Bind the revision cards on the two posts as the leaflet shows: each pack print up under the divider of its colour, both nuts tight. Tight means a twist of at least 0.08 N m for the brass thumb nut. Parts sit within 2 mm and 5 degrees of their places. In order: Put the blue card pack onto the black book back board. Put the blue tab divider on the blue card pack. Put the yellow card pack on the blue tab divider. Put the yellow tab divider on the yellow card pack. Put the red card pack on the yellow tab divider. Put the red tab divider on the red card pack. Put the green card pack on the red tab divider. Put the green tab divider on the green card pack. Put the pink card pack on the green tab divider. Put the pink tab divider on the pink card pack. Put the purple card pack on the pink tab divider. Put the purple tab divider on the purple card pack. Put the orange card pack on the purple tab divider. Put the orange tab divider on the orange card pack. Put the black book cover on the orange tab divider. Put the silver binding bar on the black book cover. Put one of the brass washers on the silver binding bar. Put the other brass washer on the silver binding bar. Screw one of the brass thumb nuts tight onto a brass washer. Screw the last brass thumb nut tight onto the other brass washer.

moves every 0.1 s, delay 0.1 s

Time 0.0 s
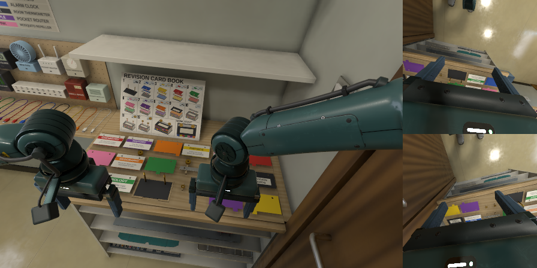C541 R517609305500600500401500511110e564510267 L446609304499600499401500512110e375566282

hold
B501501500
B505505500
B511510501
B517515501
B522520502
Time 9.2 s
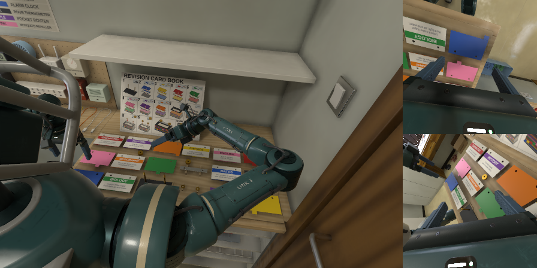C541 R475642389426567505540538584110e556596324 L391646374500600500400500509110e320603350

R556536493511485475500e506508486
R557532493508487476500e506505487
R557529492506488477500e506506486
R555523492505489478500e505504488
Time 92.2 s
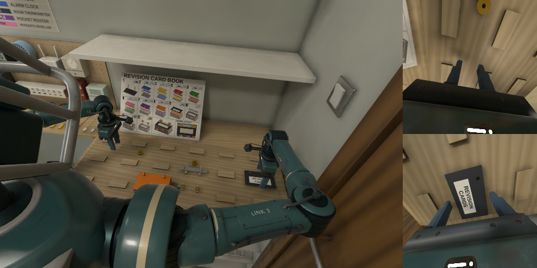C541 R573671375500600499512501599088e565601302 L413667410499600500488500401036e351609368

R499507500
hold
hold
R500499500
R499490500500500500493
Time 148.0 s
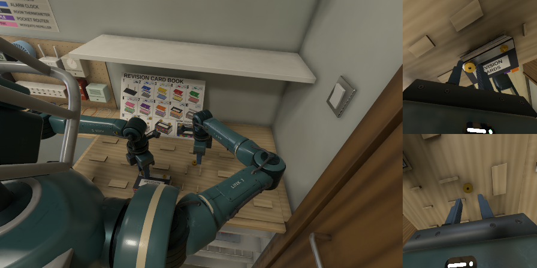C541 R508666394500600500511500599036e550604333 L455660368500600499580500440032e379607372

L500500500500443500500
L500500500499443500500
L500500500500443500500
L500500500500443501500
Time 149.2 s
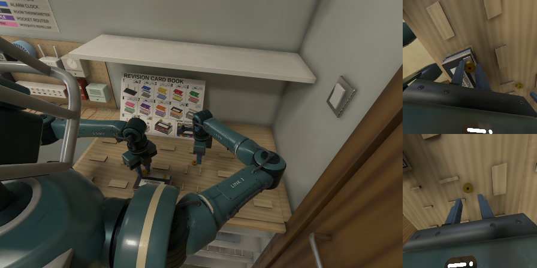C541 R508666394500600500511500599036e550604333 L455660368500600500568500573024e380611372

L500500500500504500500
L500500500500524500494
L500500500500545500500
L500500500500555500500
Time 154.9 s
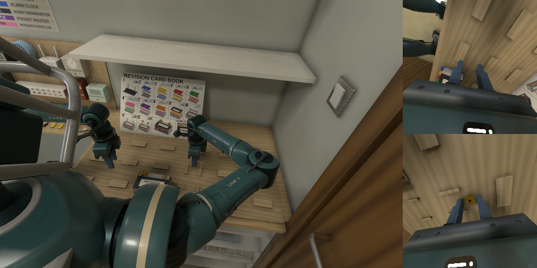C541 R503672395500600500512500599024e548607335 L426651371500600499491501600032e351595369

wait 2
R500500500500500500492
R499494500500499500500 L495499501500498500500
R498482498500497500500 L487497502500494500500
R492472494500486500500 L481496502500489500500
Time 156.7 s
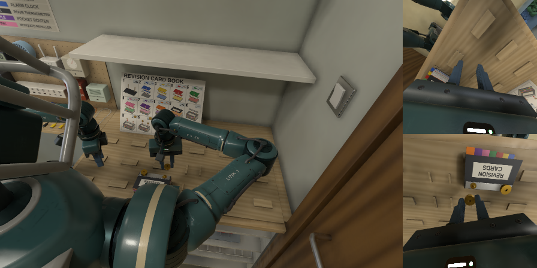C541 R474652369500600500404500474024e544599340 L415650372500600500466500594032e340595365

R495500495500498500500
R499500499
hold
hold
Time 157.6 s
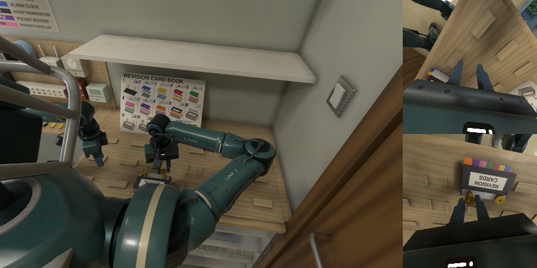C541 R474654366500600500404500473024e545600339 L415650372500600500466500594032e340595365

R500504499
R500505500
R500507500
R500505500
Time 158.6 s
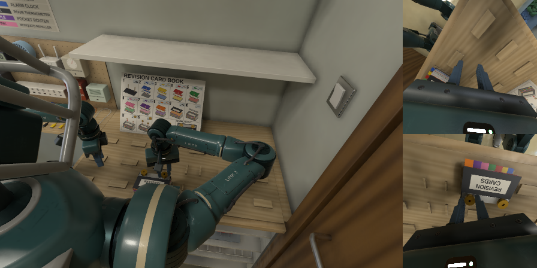C541 R474657366500600501404500473024e545602339 L415650372500600500466500594032e340595365

R500503499499521500500
R500504499499541500500e499499501
R500504499499552500500e499499501
R500503499500554500500e499504500
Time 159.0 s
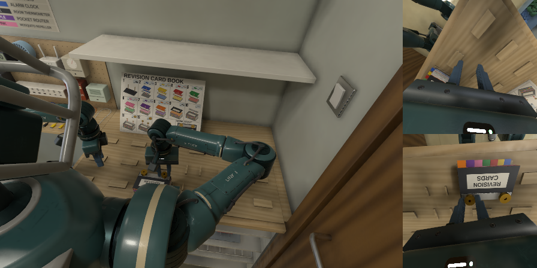C541 R474658366500600500402500522024e545601339 L415650372500600500466500594032e340595365

R500502500500554500500
R500502500500553500500
R500502500500554500500
R500502500500555500500
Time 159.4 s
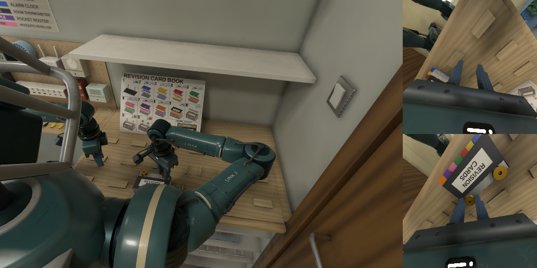C541 R474658366500600501438500578023e545603339 L415650372500600500466500594032e340595365

R500502500500554500504e500501500
R501502499500554500500
R501502499500554500500
R501502499500554500500
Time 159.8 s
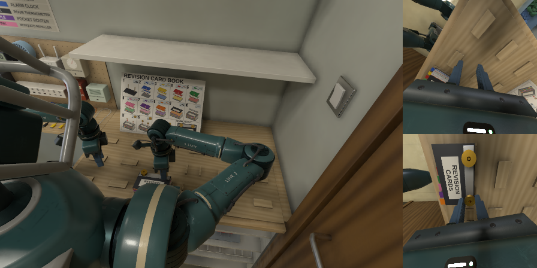C541 R474658366500600501511499599023e545604339 L415650372500600500466500594032e340595365

R501502499499554500500
R500502499499554500500
R500502499500554500500e500501500
R500502499500555500500
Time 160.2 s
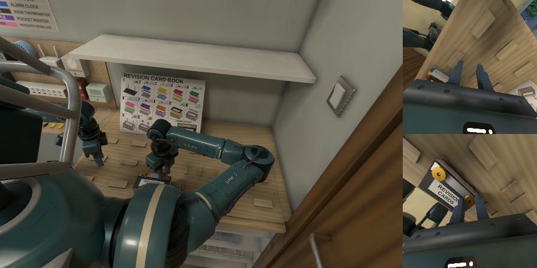C541 R474658366500600500578500563023e545605339 L415650372500600500466500594032e340595365

R500502499499554500500
R500502499499554500500
R500502499499554500500
R500502499500554500500
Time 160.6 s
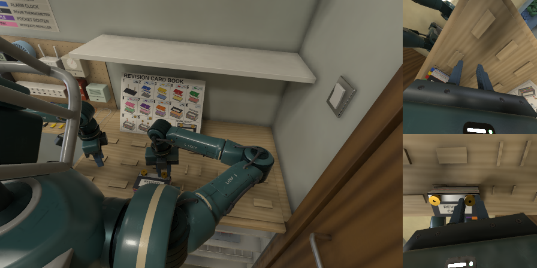C541 R474658366500600501600500490023e544607339 L415650372500600500466500594032e340595365

R500502499500554500500
R500502499499554500500e500501500
R500502499499555500500
R500502499500554500500
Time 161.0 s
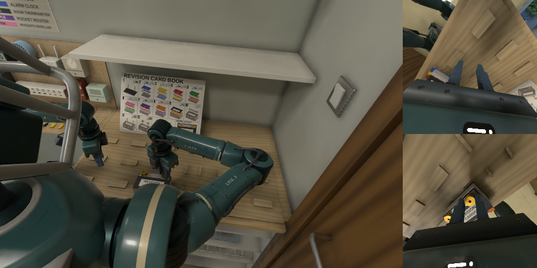C541 R474658366500600500556500417023e544608339 L415650372500600500466500594032e340595365

R500502499500555500500
R500502499499551500500
R500502499499532500500
R500502499500513500500
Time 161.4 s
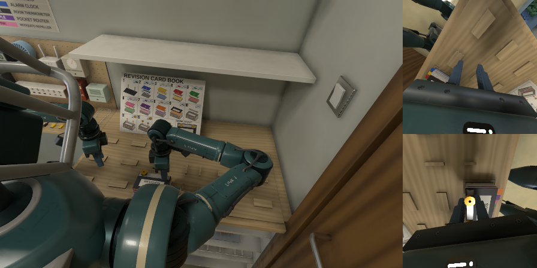C541 R475658366500600500496500400023e544609338 L415650372500600500466500594032e340595365

hold
hold
R500502499499500500510
R500502499499500500508
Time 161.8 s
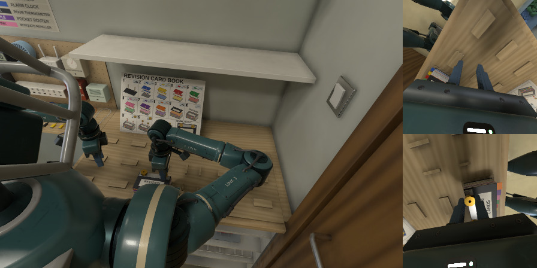C541 R475658366500600500491500400026e544610338 L415650372500600500466500594032e340595365

hold
hold
R499500500500496500500
R500500500500477500500
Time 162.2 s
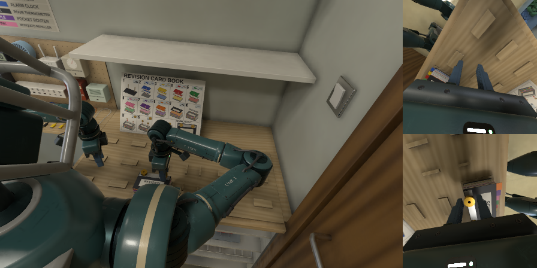C541 R475658366500600500492500400031e544610338 L415650372500600500466500594032e340595365

R500500500500456500500
R500500500500445500500e502494500
R500500500500443500500
R500500501500442500500
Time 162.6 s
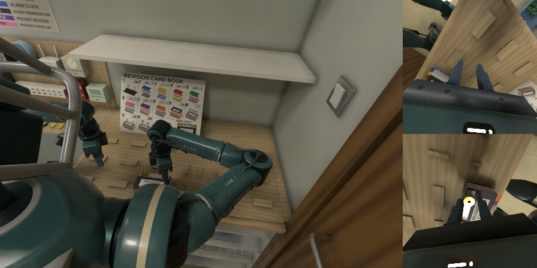C541 R474658366501600500552500415031e544608339 L415650372500600500466500594032e340595365

R500500500500443501500
R500500500500443501500
R500500500500443500500
R500500500500443500500e500494501
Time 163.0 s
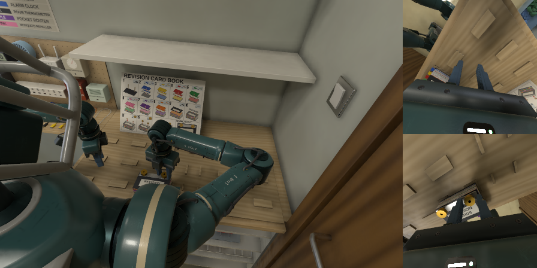C541 R474658366500600500598500482031e544607339 L415650372500600500466500594032e340595365

R500500500500443500500
R500500500500442500500
R500500500500442500500
R500500500500443500500
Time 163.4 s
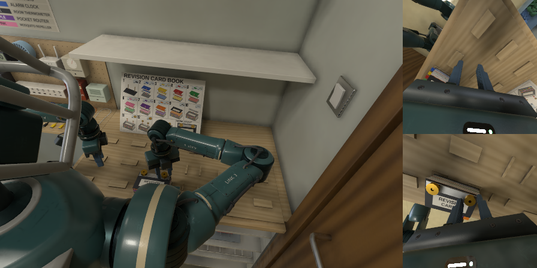C541 R474658366500600500579500561031e544605339 L415650372500600500466500594032e340595365

R500500500500443500500
R500500500500443500500e502493500
R500500500500443501500
R501500500500443500500
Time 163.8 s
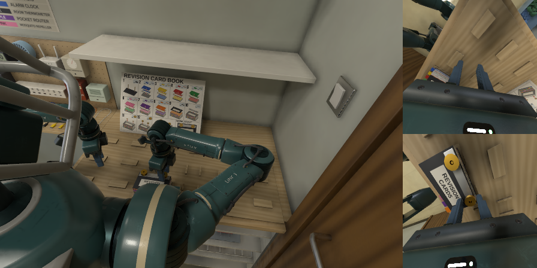C541 R474658366500600500498500600031e545603339 L415650372500600500466500594032e340595365

R500500500500442500500
R500500500500442500500
R500500500499443500500
R500500500500443500500
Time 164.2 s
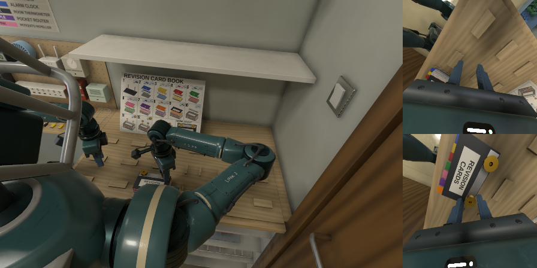C541 R474658366500600501431500573031e545603339 L415650372500600500466500594032e340595365

R500500500500442500500e499495501
R500500500500443500500
R500500500500443500500
R500500500500443500500
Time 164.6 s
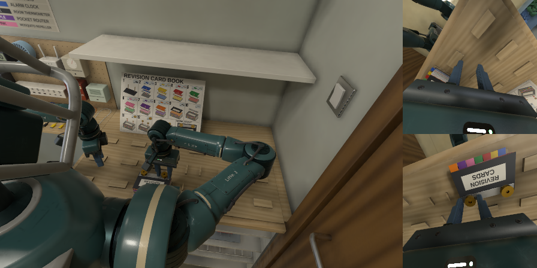C541 R474658366500600500400500497031e545602339 L415650372500600500466500594032e340595365

R500500500500446500500
R500500500500466500500
hold
R500500500500498500500
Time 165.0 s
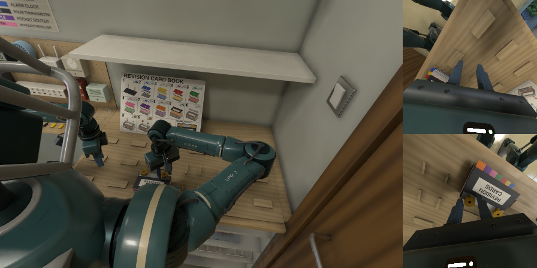C541 R474658366500600500420500440031e545601339 L415650372500600500466500594032e340595365

R500500500500500500488
hold
hold
hold
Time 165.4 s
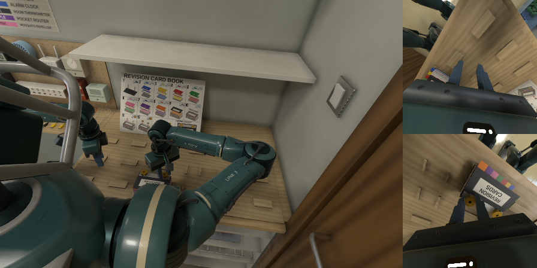C541 R474658366500600500420500440024e545601339 L415650372500600500466500594032e340595365

R500500500500504500500
R500500500500523500493
R500500500500544500504e500500500
R500500500500555500500
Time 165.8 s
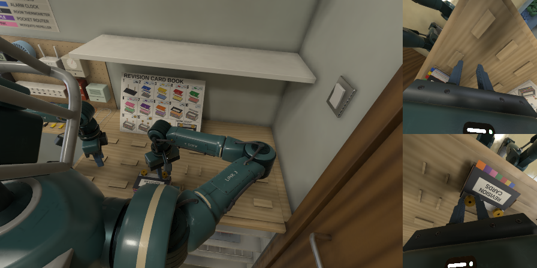C541 R474658366500600500409500459024e545602339 L415650372500600500466500594032e340595365

R500500500500557500500
R500500500500557500500
R500500500500557500500e500501500
R500500500500558500500
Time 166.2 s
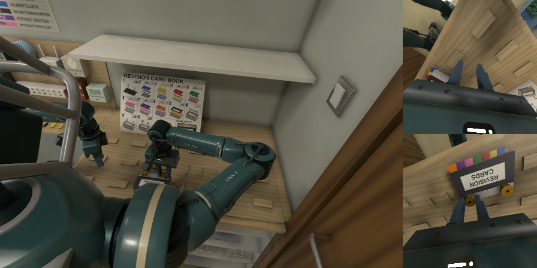C541 R474658366500600500413500549024e545603339 L415650372500600500466500594032e340595365

R500500500500558500500
R501500500500557500500
R501500500500557500500
R501500500500558500500e500499500
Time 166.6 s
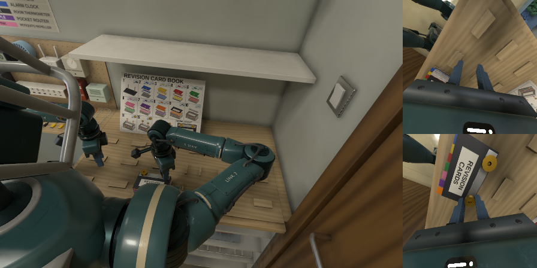C541 R474658366500600500478500598024e545604339 L415650372500600500466500594032e340595365

R501500499500558500500
R501500499500557500500
R501501499500557500500
R500501499499557500500
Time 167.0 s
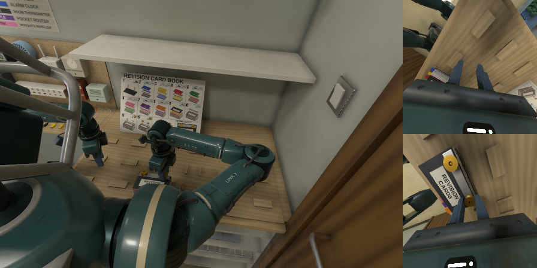C541 R474659366500600501558499581024e545605339 L415650373500600500466500594032e340595365

R500501499499557500500
R500501499499557500500
R500501499500557500500
R500501499500558500500e500500500
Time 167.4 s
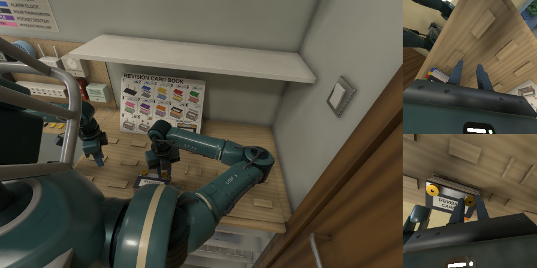C541 R474659366500600501599500511024e545607339 L415650373500600500466500594032e340595365

R500501499499557500500
R500501499499557500500
R500501499499558500500
R500501499500557500500
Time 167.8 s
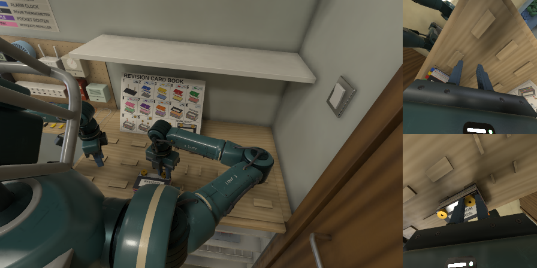C541 R475659366500600500575500433024e544608339 L415650372500600500466500594032e340595365

R499501499500557500500
R499501499500557500500
R499501499499553500500
R499501499499534500500
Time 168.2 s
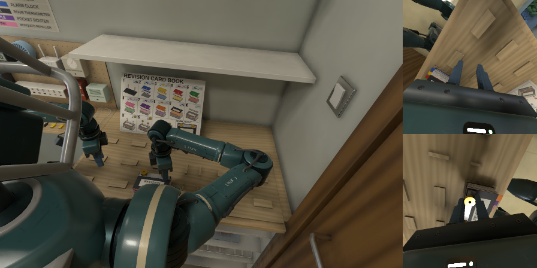C541 R475659366500600501512501401024e544610338 L415650372500600500466500594032e340595365

hold
hold
hold
R499501499500500500510
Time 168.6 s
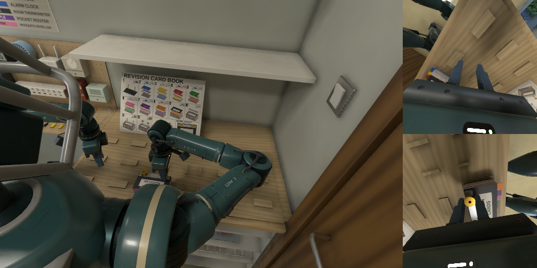C541 R475659366501600500491500400024e544610338 L415650372500600500466500594032e340595365

R499501499500500500508
hold
hold
R500499500500487501500
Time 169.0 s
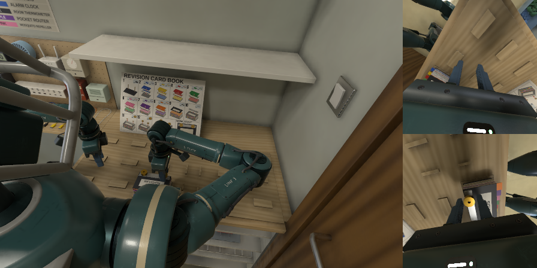C541 R474659366501600500491500400032e544610338 L415650372500600500466500594032e340595365

R500499500500465501500e501493500
R500500501500449500500
R501500501500443500500
R500500500500443500500
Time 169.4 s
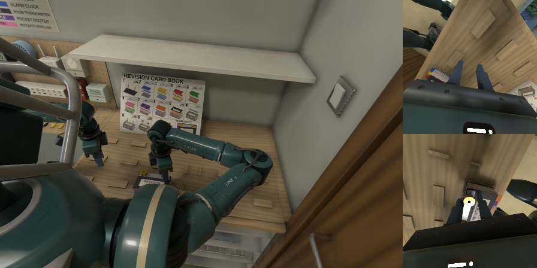C541 R474659366500600500552500415032e544608339 L415650372500600500466500594032e340595365

R500500500500442500500
R500500500500442500500
R500500500500443500500
R500500500500443500500e500494501
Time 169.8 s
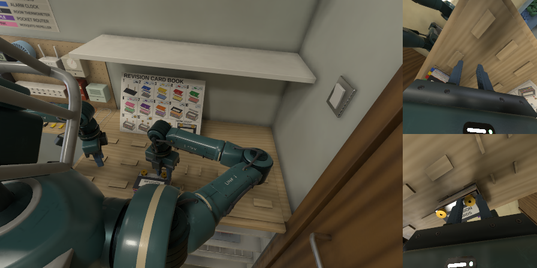C541 R474659366500600500598500482032e544608339 L415650372500600500466500594032e340595365

R500500500500443500500
R500500500500443500500
R500500500500443501500
R500500500500443501500
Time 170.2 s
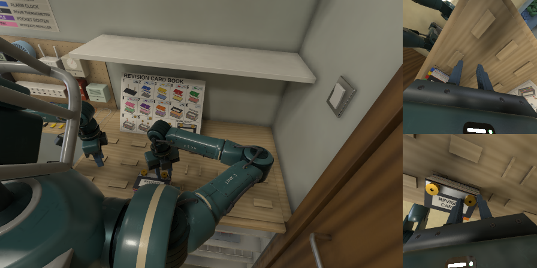C541 R474659366500600500580500561032e544606339 L415650372500600500466500594032e340595365

R500500500500442500500e502493500
R500500500500442500500
R500499500500443500500
R500500500500443500500
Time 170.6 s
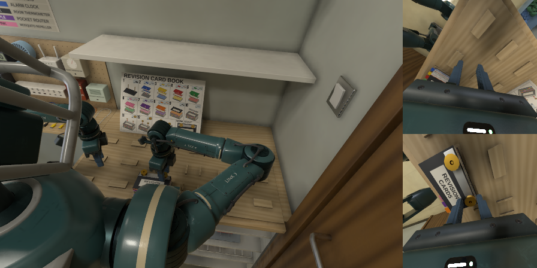C541 R474659366500600500497500600032e545604339 L415650372500600500466500594032e340595365

R500500500500442500500
R500500500500442500500
R500500500500443500500
R500500500500444500500
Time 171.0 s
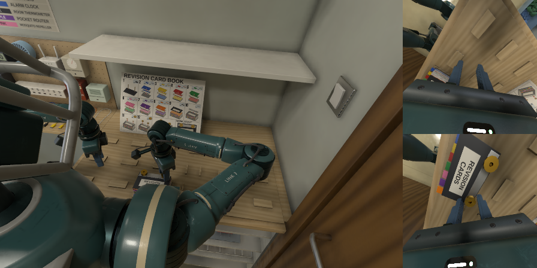C541 R474659366500600500431500572032e545603339 L415650372500600500466500594032e340595365

R500500500500443500500e501494500
R501500500500443500500
R501500500500442500500
R500500500499443500500
